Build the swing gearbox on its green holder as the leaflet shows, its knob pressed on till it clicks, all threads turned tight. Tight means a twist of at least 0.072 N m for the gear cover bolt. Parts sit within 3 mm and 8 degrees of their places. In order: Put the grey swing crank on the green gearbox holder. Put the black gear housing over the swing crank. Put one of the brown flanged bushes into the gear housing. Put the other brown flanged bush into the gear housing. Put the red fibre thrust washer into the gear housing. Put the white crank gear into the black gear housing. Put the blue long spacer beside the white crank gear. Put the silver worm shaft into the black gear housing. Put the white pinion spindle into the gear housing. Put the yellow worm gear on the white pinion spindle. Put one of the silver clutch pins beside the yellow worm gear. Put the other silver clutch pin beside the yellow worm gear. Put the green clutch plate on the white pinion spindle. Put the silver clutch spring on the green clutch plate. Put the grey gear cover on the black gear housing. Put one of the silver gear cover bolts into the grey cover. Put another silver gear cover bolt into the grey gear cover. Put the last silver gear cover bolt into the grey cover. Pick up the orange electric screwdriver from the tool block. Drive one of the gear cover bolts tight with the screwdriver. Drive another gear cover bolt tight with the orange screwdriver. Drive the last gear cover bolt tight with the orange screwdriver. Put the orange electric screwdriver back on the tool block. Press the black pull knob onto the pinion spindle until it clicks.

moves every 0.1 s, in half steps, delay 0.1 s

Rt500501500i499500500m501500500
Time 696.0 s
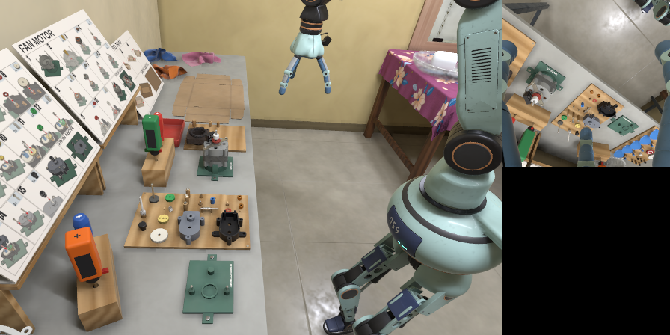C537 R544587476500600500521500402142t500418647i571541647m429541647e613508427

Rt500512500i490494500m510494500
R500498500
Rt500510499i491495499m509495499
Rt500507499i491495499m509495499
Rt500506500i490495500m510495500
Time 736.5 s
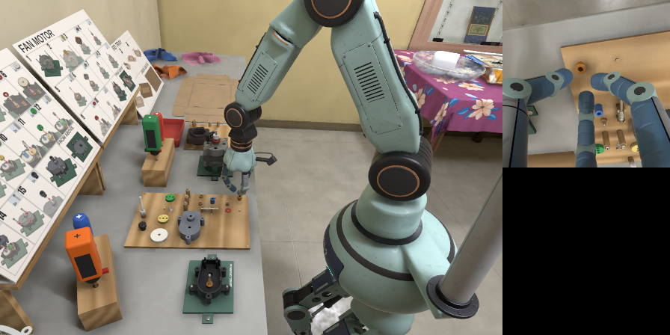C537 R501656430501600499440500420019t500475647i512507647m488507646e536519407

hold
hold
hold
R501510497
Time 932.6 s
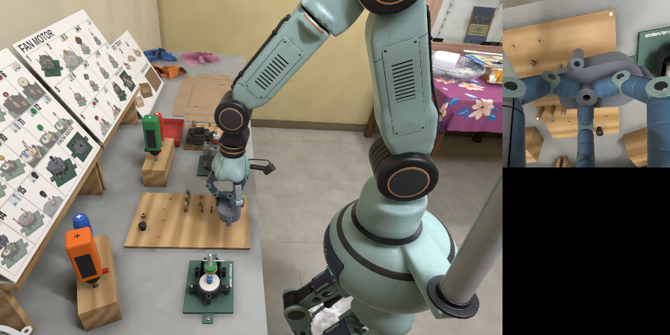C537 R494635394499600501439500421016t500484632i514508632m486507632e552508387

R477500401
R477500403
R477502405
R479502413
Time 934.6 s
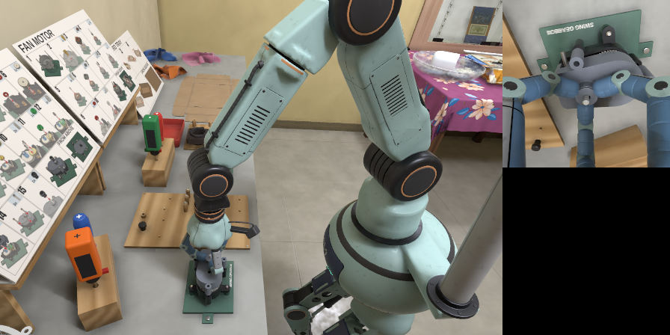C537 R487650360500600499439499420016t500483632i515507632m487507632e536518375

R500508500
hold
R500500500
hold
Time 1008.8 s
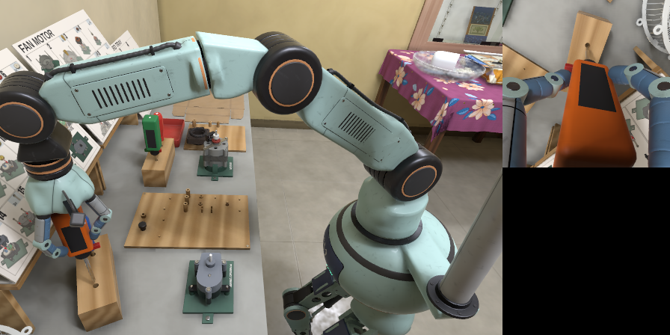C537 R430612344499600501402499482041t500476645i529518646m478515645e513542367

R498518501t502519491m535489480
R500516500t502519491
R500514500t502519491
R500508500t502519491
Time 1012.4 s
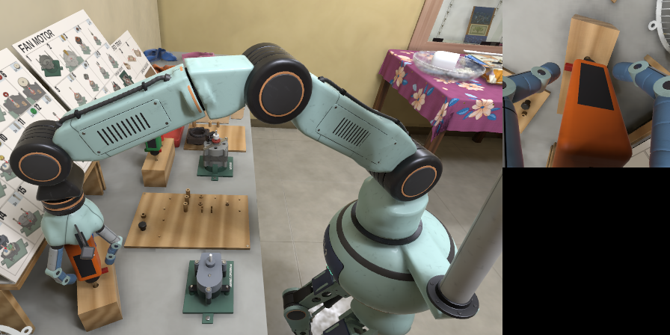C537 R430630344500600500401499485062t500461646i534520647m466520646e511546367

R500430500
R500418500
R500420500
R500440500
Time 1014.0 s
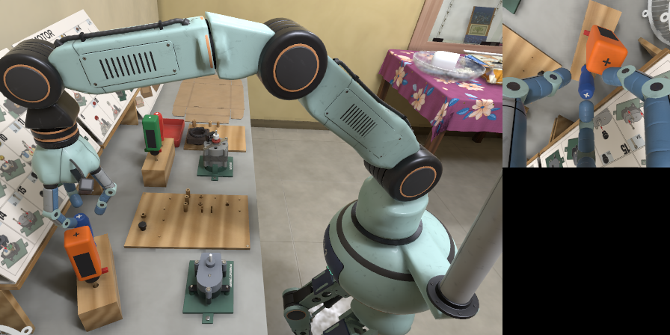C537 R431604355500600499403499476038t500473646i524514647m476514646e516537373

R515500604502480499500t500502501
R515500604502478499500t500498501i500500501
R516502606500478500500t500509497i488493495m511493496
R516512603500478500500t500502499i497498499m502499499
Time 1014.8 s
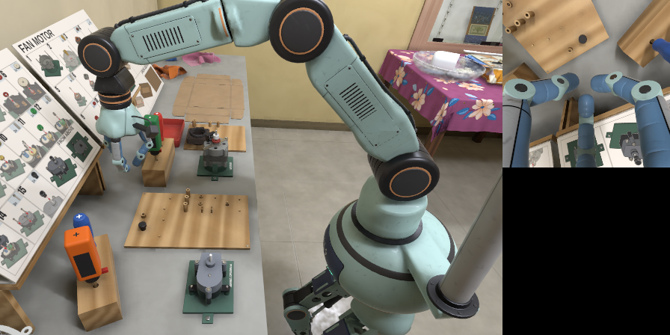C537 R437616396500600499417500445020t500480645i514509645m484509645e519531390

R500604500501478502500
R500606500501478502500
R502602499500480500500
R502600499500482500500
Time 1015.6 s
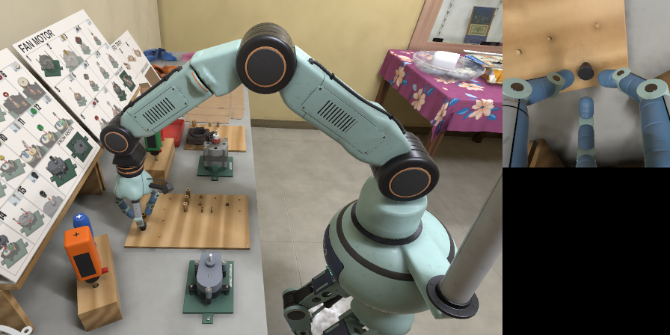C537 R436655397500600500433500426030t500477646i520511647m480511647e509545391

hold
R500500500
hold
R498506501
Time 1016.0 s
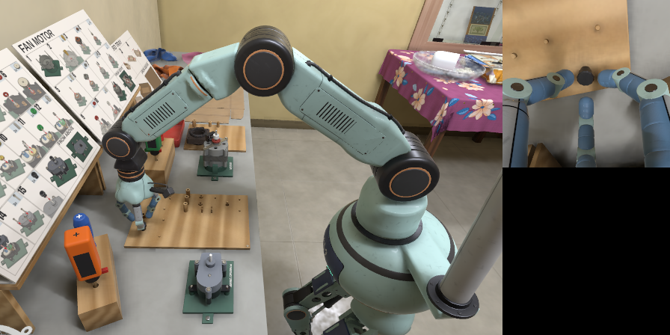C537 R437657396500600500433500426030t500477646i520511647m480511647e508545391

R501516502
R501522502
R500520500
R500514500
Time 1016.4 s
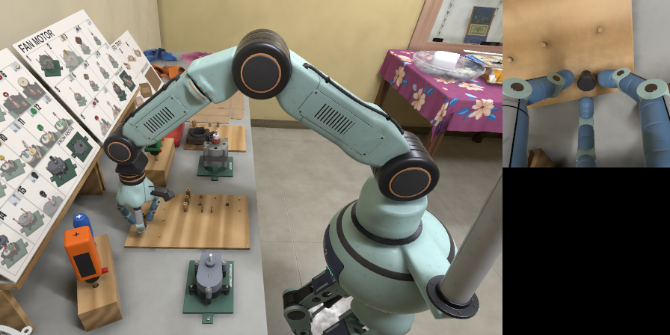C537 R437660397500600500433500426030t500477646i520511647m480511647e507547391

hold
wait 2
Rt500504500i496497500m505497500
hold
Rt500504500i496497500m505497500
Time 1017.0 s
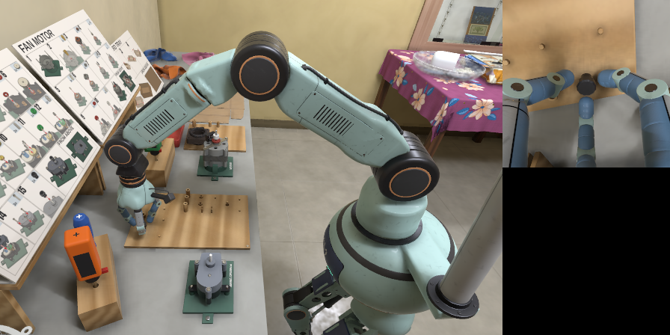C537 R437661397500600500433500426028t500478646i519511647m481511647e507548391

Rt500504500i495498500m505497500
Rt500504500i495498500m505497500
Rt500505500i498499500m503498499
Rt500505498i493496496m508496496
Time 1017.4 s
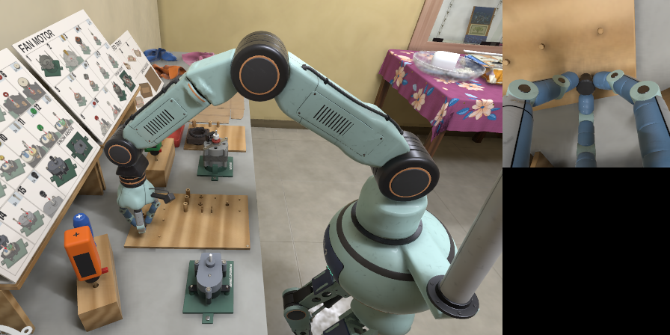C537 R437661397500600500433500426018t500482647i515508647m486508648e507548391

Rt500510494i485491491m515491490
Rt500515491i479488486m521488485
Rm520488487
R500496500i480489488m519489488
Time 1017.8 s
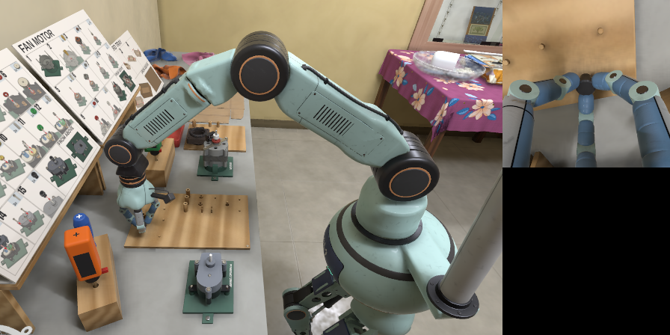C537 R437661397500600500433500426015t500484646i514507646m488507646e507548391

R500488500
R500470500
R500442500
R500416500
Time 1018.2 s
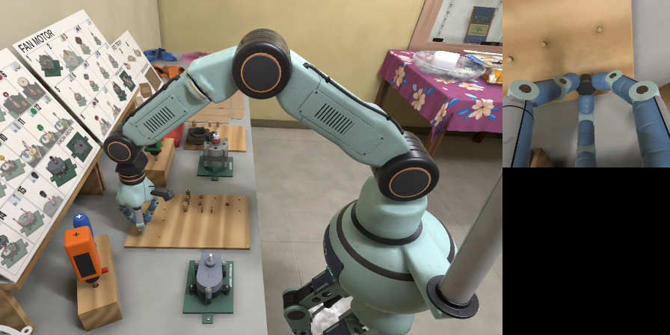C537 R437656397500600500433500426014t500484646i513507646m488507646e509544391

R502402499
R515404487
R545428466
R569456447
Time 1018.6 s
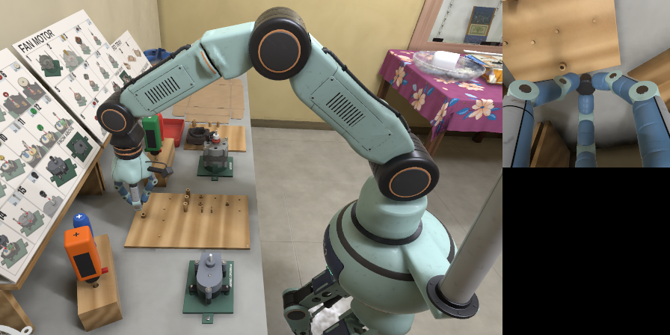C537 R438638396499600500433500426014t500484646i513507646m488507646e515536390

R582482438
R587496435499502498500
R587500435
R586500433
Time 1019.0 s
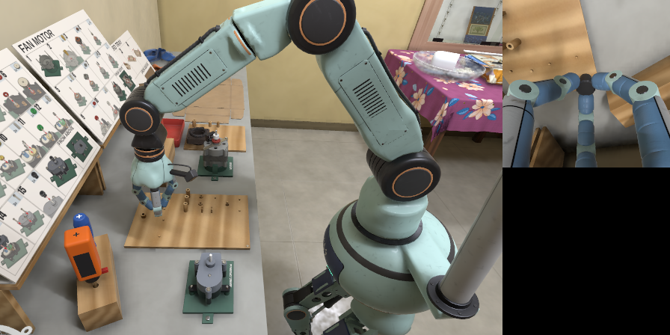C537 R455633383499600500432499426014t500484646i513507646m488507646e528523385

R586500433
R584500437
R582500438
R571500447
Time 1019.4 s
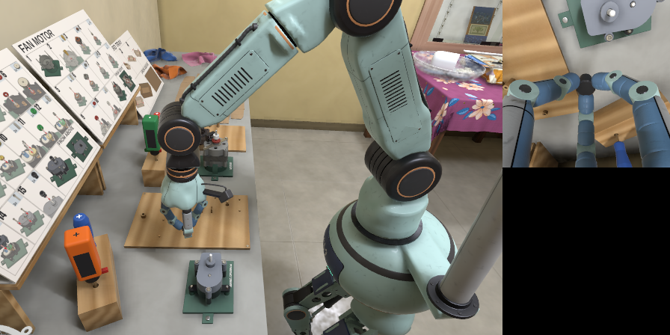C537 R477633367499600500432500427014t500484646i513507646m488507646e543513379

R548504464
R528506480
R509504492
hold
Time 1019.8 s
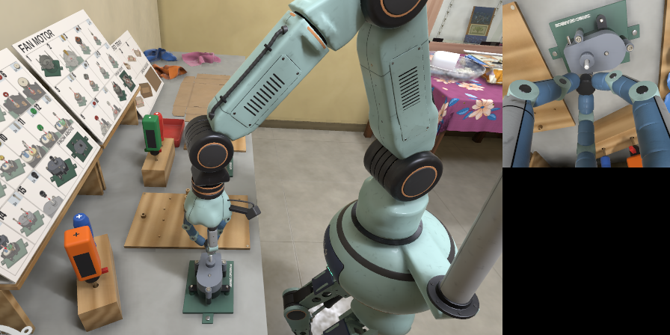C537 R487633360499600500432500427014t500484646i513507646m488507646e547511378

hold
R502514499
R503526501
R501526502
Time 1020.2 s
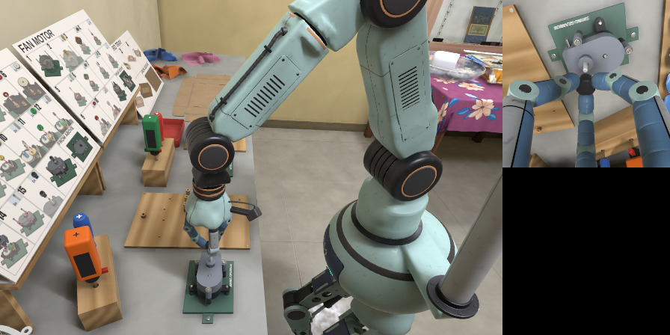C537 R487635360500600500432500427014t500484646i513507646m488507646e546512378

R500520500
R502518499
R500516500
R500512500
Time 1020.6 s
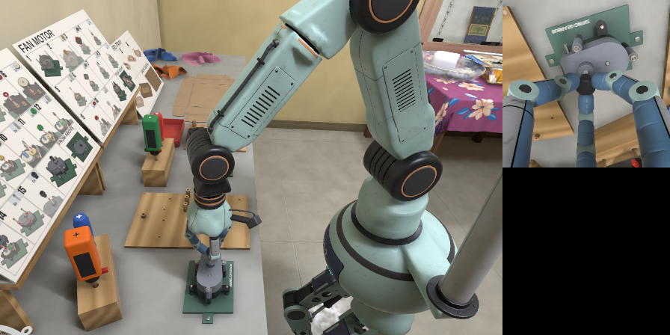C537 R487640360500600500432500426014t500484646i513507646m488507646e543513377

R500508500
R500512500
R500514500
R500516500
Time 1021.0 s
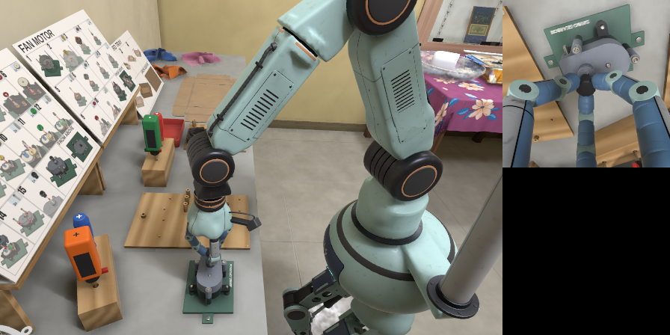C537 R487641360499600500432499426014t500484645i513507646m488507646e542514377

R500516500
hold
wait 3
R503510501
R503506501
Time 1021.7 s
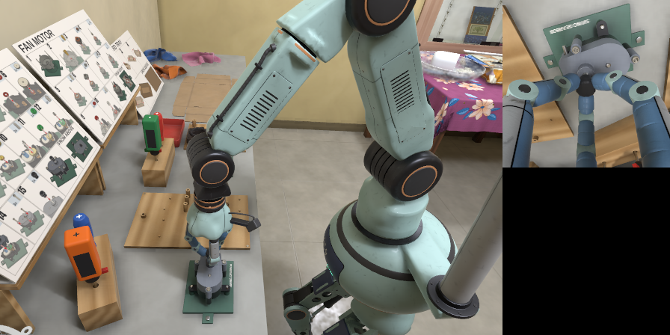C537 R487641360499600500432499426014t500484645i513507646m488507646e542514377

R500502500
R500498500
R500496500
R500494500
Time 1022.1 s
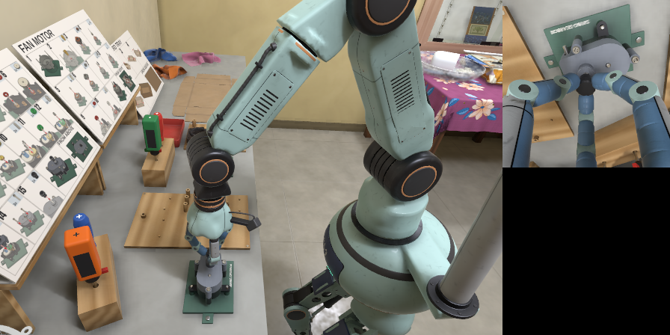C537 R487641360500600500432500426014t500484645i513507646m488507646e542514377

R500494500
R500494500
hold
hold
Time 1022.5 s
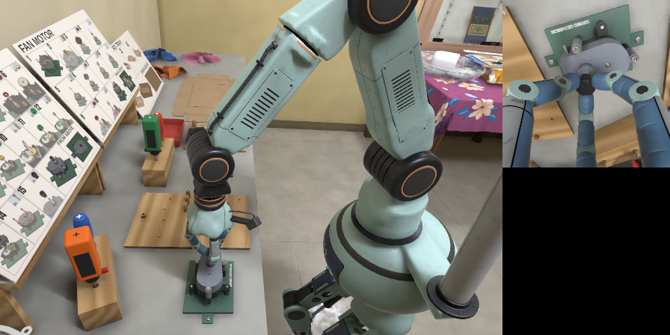C537 R487640360500600500432500426014t500484645i513507646m488507646e543513377

hold
R500502500
R500504500
R500504500
R500502500
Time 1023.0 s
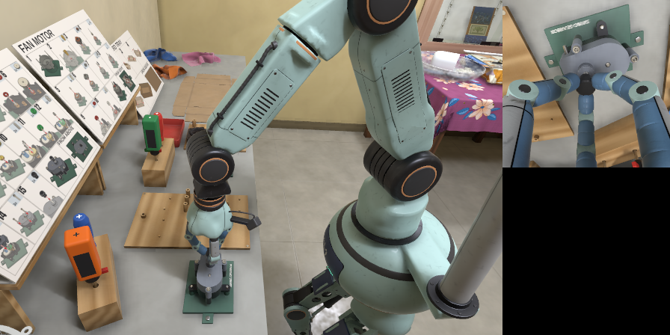C537 R487640360500600500432500426014t500484645i513507646m488507646e542514377

R500502500
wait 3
Rt500507497i490494495m510494495
Rt500501500i499500500m501500500
Rt500498500i502501500m498501500
Rt500496500i503502500m497502500
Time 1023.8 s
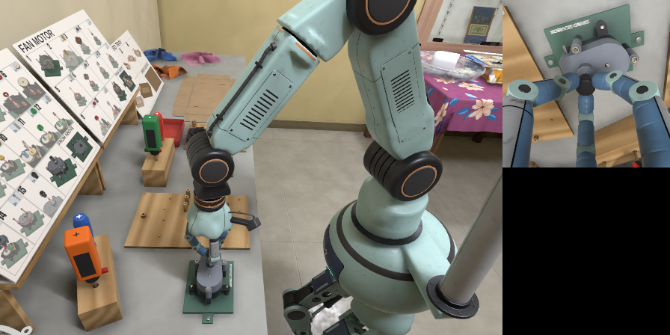C537 R487641360500600500432500426016t500483646i514508647m487507647e542514377

Rt500489500i510506500m489506500
Rt500487500i512507499m487508499
Rt500492501i509505500m490506500
Rm496503500
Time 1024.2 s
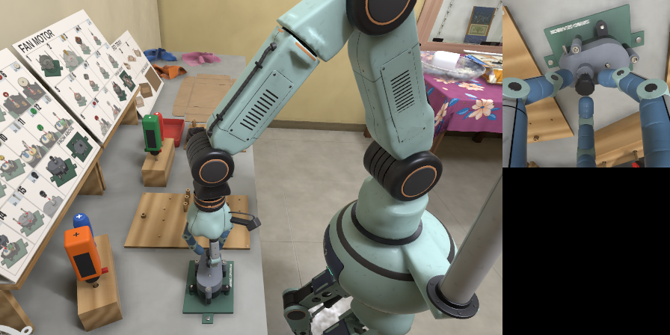C537 R487641360500600500432500426035t500473646i522512646m478512647e542514377

hold
hold
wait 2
R500490500
R500472500
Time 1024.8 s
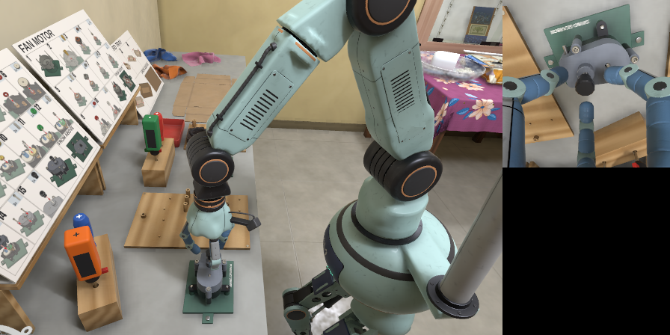C537 R487640360500600500432500427044t500470647i526515646m474515646e543513377

R500454500
R500444500
R500438500
R500436500
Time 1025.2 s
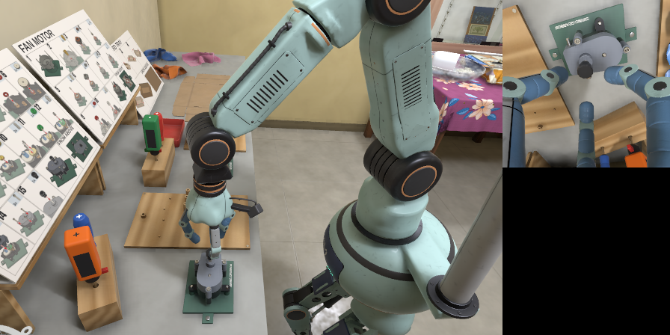C537 R487628360499600500432499426044t500470647i526515646m474515646e550509379

R498444501
R500460500
R500474500
hold
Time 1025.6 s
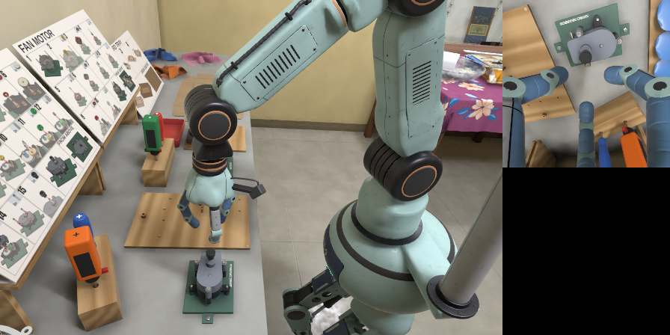C537 R487619360499600500432499426044t500470647i526515646m474515646e555507380

hold
hold
hold
hold
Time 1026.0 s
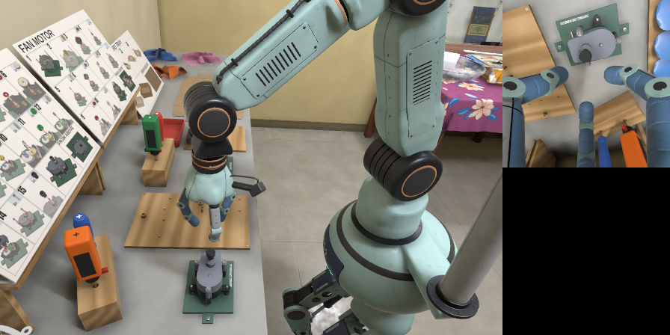C537 R487618360500600500432500426044t500470647i526515646m474515646e556507381

hold
hold
hold
hold
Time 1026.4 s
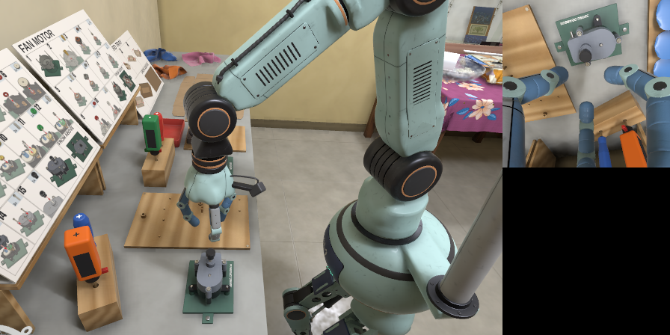C537 R487618360500600500432500426044t500470647i526515646m474515646e556507381

done
